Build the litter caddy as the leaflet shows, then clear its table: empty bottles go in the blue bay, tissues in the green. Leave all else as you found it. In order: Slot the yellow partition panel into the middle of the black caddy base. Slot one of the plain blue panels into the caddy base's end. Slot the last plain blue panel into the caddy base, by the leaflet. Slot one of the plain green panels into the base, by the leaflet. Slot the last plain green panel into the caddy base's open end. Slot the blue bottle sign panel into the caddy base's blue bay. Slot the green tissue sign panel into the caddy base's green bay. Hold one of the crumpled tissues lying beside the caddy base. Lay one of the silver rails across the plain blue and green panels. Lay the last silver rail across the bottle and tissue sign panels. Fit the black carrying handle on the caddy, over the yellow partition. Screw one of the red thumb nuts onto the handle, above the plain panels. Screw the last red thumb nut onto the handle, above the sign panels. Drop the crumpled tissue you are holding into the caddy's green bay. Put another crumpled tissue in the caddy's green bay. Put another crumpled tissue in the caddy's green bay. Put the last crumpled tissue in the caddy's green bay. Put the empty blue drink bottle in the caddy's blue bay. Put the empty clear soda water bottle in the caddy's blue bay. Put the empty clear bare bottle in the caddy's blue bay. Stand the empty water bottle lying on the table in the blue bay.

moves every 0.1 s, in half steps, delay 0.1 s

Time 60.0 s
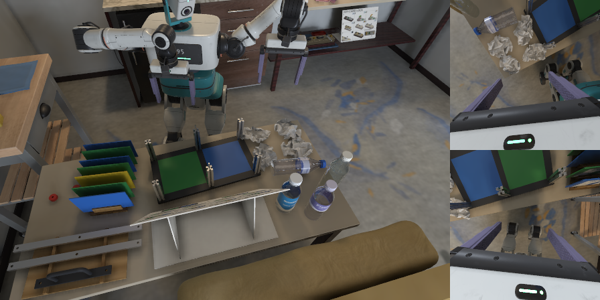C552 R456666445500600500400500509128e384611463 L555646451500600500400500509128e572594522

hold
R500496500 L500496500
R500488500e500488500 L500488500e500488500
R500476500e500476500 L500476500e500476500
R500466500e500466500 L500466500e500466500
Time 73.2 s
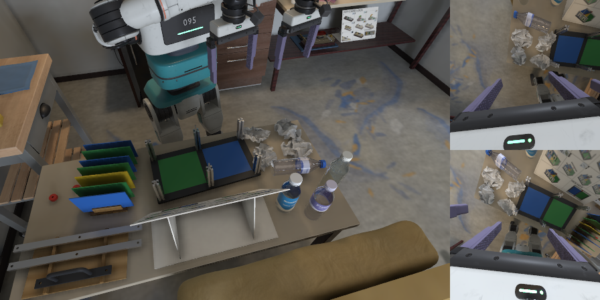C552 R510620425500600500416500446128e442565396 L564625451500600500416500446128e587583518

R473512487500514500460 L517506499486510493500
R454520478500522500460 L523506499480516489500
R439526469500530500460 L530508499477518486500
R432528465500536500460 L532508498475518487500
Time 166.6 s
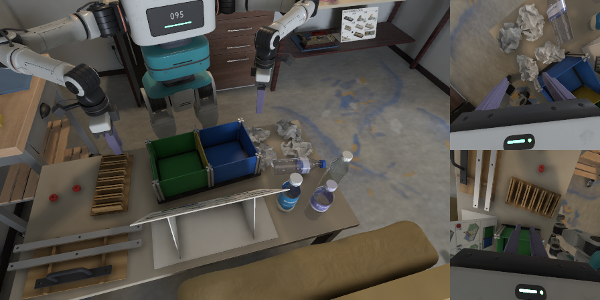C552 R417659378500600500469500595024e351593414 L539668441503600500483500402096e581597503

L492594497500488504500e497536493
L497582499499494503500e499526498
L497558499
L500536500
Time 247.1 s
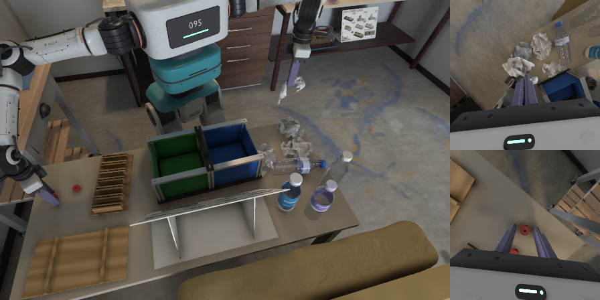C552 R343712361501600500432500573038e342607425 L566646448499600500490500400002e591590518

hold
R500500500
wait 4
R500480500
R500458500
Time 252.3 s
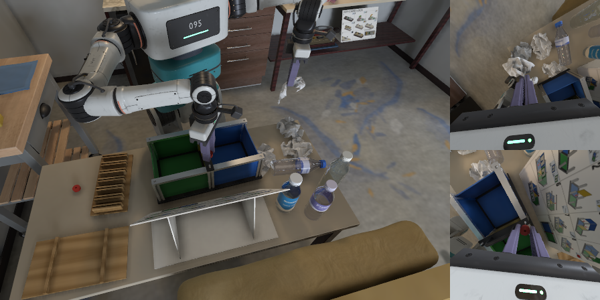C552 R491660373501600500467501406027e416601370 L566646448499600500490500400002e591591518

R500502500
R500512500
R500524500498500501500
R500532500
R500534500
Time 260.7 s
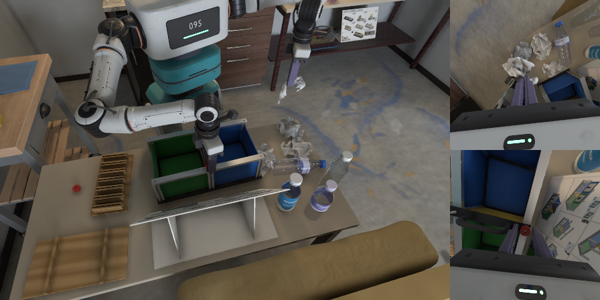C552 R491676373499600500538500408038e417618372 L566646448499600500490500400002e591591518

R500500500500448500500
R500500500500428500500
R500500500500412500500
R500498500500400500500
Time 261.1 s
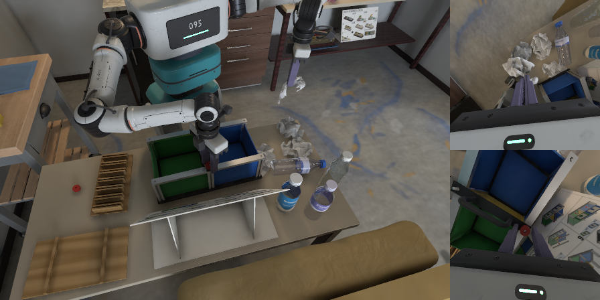C552 R491676373499600500570500429038e417617372 L566646448499600500490500400002e591591518

R500498500502396499500
R500500500502396499500
R499502498500396500500
R500500500500394500500
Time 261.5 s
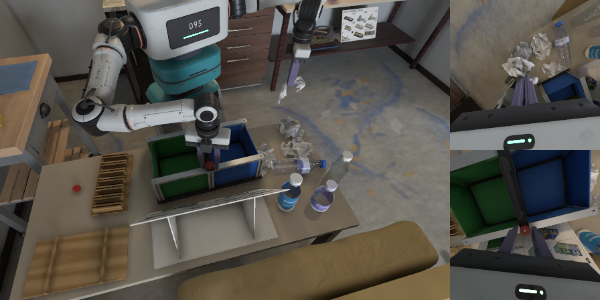C552 R491676373500600500600500498038e417616372 L566646448499600500490500400002e591591518

R500500500500394500500
R500500500500396500500
R500500500501396502500
R500500500501394502500
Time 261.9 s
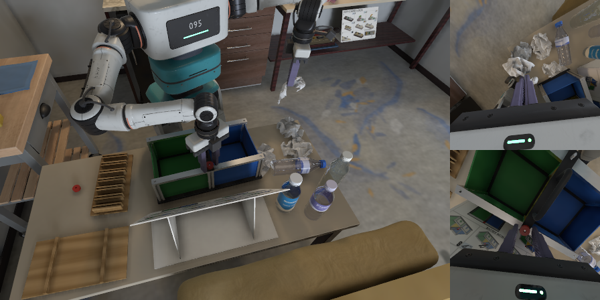C552 R491676373500600499571500570038e416614371 L566646448499600500490500400002e591591518

R500500500502394499500
R500500500502396499500
R500500500500396500500e499486498
R502500499500394500500
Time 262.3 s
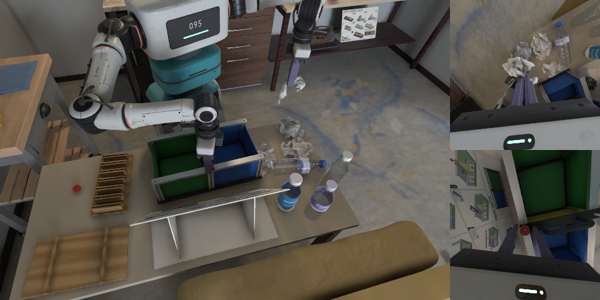C552 R491676373500600500499500600038e416613371 L566646448499600500490500400002e591591518

R500500500501394502500
R500500500501396502500
R500498500503396501500
R500500500502396499500
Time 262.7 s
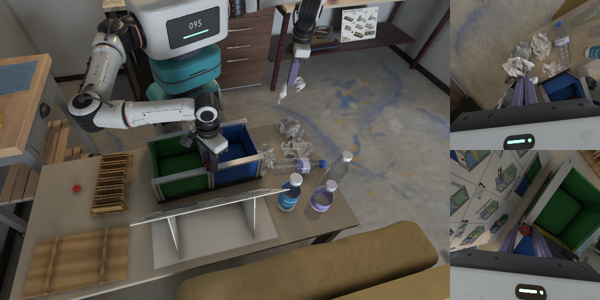C552 R491676373499600499428500569038e417611371 L566646448499600500490500400002e591591518

R500500500500394500500
R500500500500394500500
R501500502501396502500
R500500500501396502500
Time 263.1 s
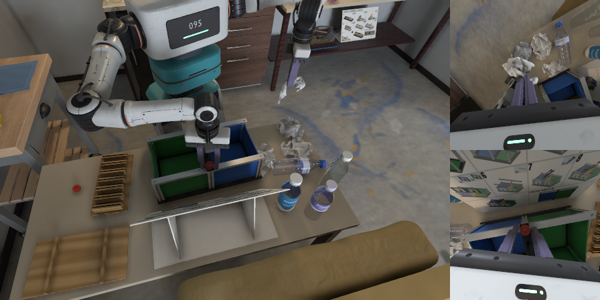C552 R491676373500600500400500496038e416610371 L566646448499600500490500400002e591591518

R500500500500394500500
R500500500500396500500
R499500498501406502500
R500500500501422502500
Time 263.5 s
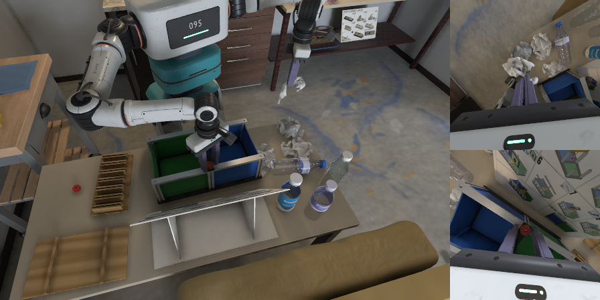C552 R491676373500600499433499426038e416609371 L566646448499600500490500400002e591591518

R500500500500450500500
R500500500500474500500
R500500500500486500500
R500500500500488500500
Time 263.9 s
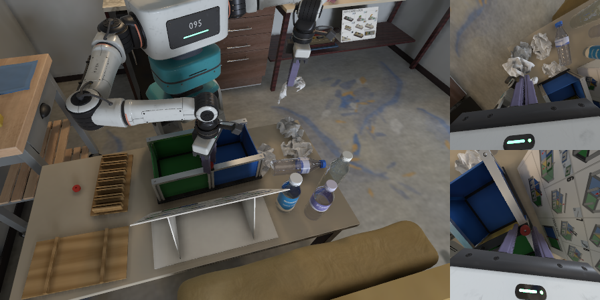C552 R491676373499600499469499405038e417609371 L566646448499600500490500400002e591591518

R500500500500488500500
R500500500500490500500
R500500500500494500500
hold
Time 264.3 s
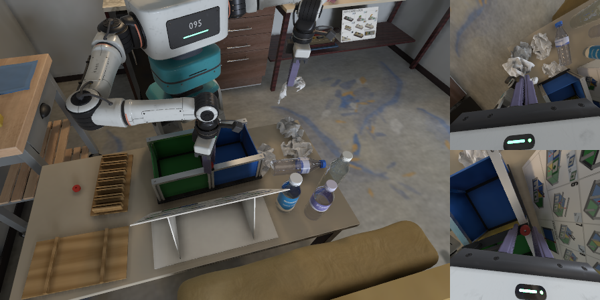C552 R491676373499600499476499403038e417609371 L566646448499600500490500400002e591591518

hold
R500500500500500500462
hold
hold
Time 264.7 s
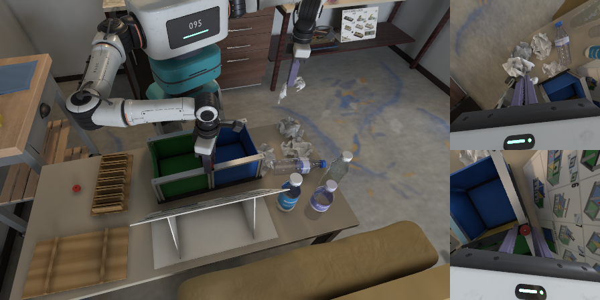C552 R491676373500600499478499402036e417609371 L566646448499600500490500400002e591591518

hold
R501500502500502500500
R501500502500516500500
R501500502502532499500
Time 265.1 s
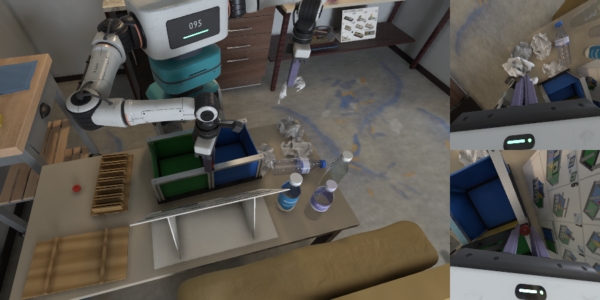C552 R491676373499600499476499403027e417609371 L566646448499600500490500400002e591591518

R501500502500554500500
R501500502500572500500
R501500502499588498500e496498500
R501500502499600498500
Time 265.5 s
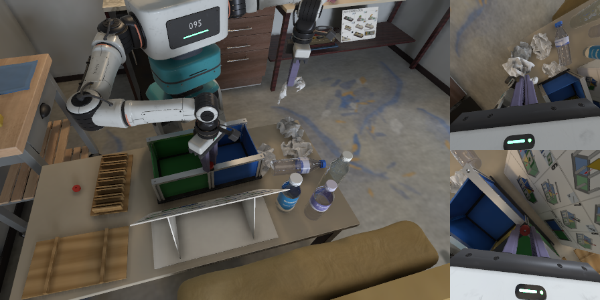C552 R491676373499600500442499418027e417609371 L566646448499600500490500400002e591591518

R501500502500604500500
R501500502500606500500
R501500502499606498500
R501500502499606498500
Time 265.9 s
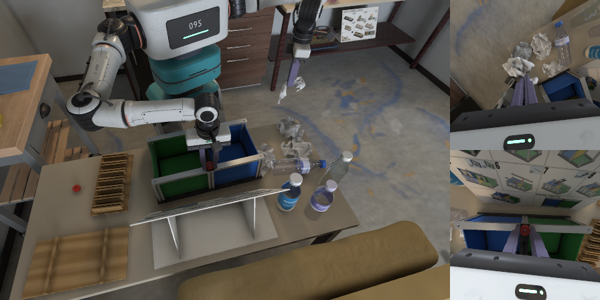C552 R491676373499600500400499492027e417610371 L566646448499600500490500400002e591591518

R501500502499606498500
R501500502499606498500
R501500502499604498500
R501500502497604499500
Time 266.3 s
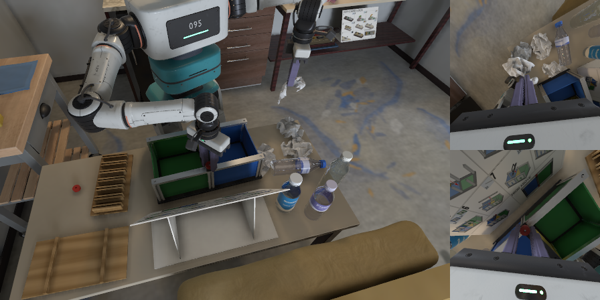C552 R491676373499600500425499566027e417611371 L566646448499600500490500400002e591591518

R501500502497606499500
R501500502497606499500e500500500
R501500502497606499500
R501500502497606499500
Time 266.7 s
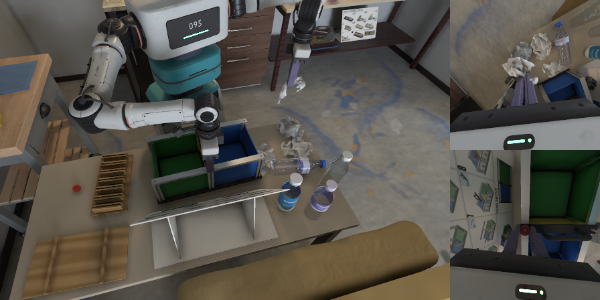C552 R491676373499600500486500599027e417612371 L566646448499600500490500400002e591591518

R501500502497606499500
R501500502497606499500
R501500502498604501500
R501500502498604501500
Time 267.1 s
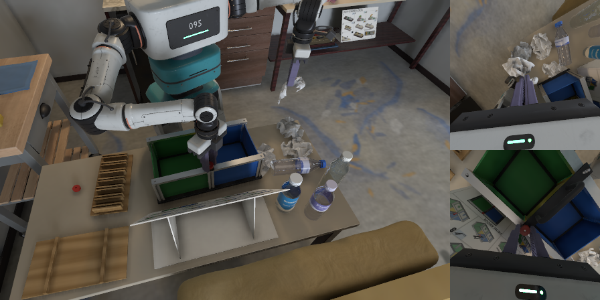C552 R491676373500600500569500572027e416614371 L566646448499600500490500400002e591591518

R501498502498606501500
R501498502498606501500
R501498502498606501500
R500498500498606501500e504502500
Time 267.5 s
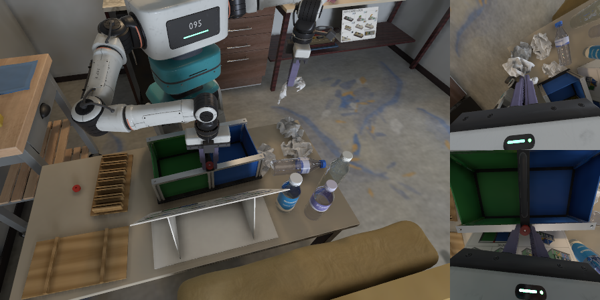C552 R491676373500600500599500511027e417616372 L566646448499600500490500400002e591591518

R501498502500606500500
R501498502500604500500
R501498502500594500500
R501498502500580500500
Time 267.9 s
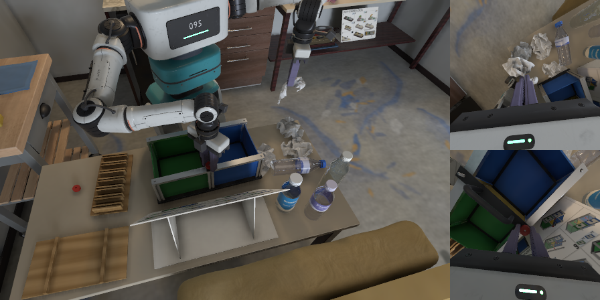C552 R491676373500600500571500430027e417617372 L566646448499600500490500400002e591591518

R501498502498562501500
R500498500498542501500
R501498502500522500500
hold
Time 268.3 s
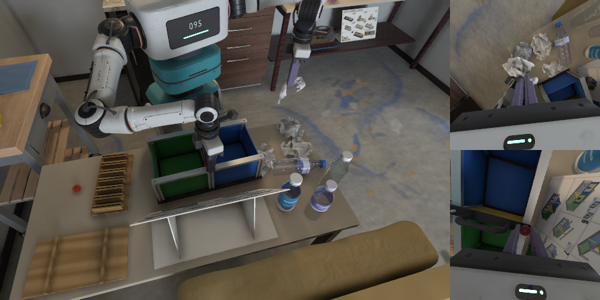C552 R491676373499600500537500407027e417618372 L566646448499600500490500400002e591591518

hold
R501498502499500498511
hold
hold
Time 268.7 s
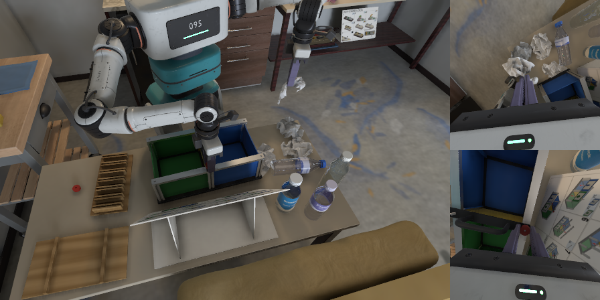C552 R491676373500600500535500406027e417618372 L566646448499600500490500400002e591591518

hold
hold
hold
R499500498500496500500
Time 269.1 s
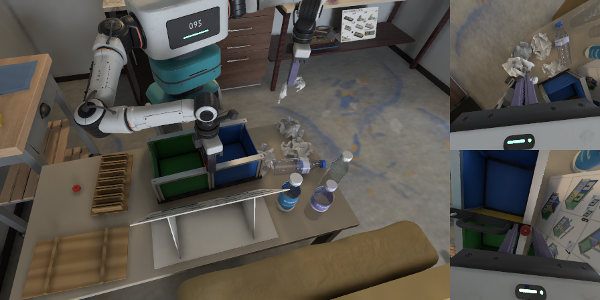C552 R491676373500600500535500406038e417618372 L566646448499600500490500400002e591591518

R499500498500484500500
R500500500500468500500
R500502500501446502500
R500500500501428502500
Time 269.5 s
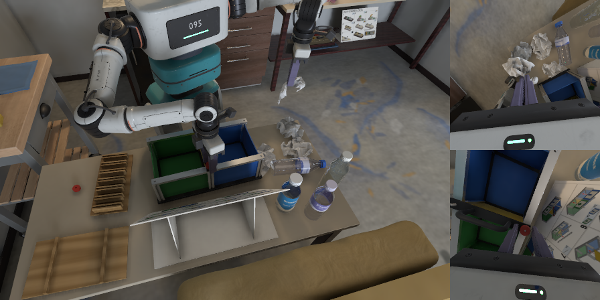C552 R491676373500600500552500414038e417618372 L566646448499600500490500400002e591591518

R500500500500412500500
R500500500500400500500
R500500500500396500500
R500500500502396499500
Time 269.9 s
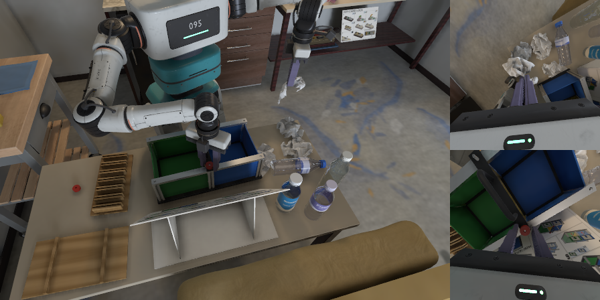C552 R491676373499600500594500467038e417617372 L566646448499600500490500400002e591591518

R498500501502394499500
R500500500500394500500
R500500500500394500500e501486497
R500500500500394500500
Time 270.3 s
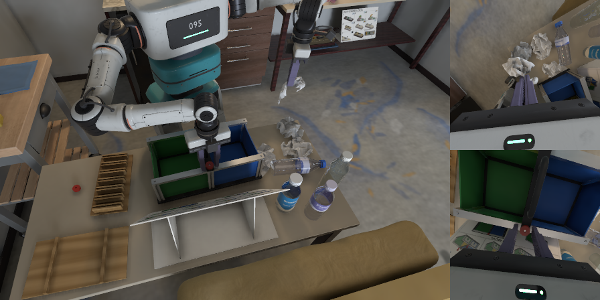C552 R491676373500600500589500545038e417615372 L566646448499600500490500400002e591591518

R500500500500396500500
R500500500501396502500
R502500499501394502500
R502500499502394499500
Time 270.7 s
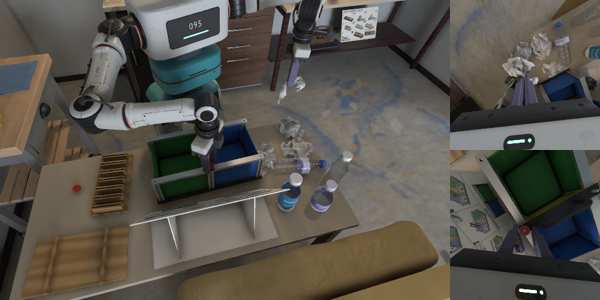C552 R491676373499600499530501595038e417613371 L566646448499600500490500400002e591591518

R500500500502394499500
R498500501500394500500
R500500500501396502500
R500500500501396502500
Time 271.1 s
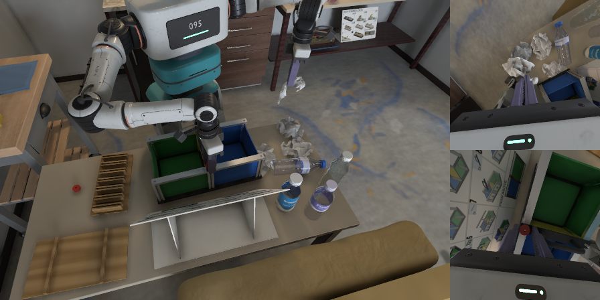C552 R491676373500600500461500592038e416612371 L566646448499600500490500400002e591591518

R500500500500394500500
R500500500502394499500
R500500500503394501500
R500500500501394502500
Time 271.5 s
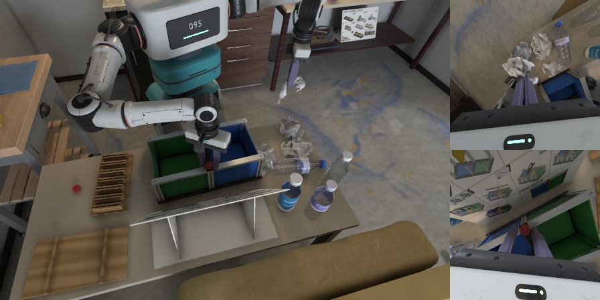C552 R491676373500600500407500536038e416611371 L566646448499600500490500400002e591591518

R500500500500396500500
R500500500500396500500
R500500500500394500500e497488499
R500500500501396502500
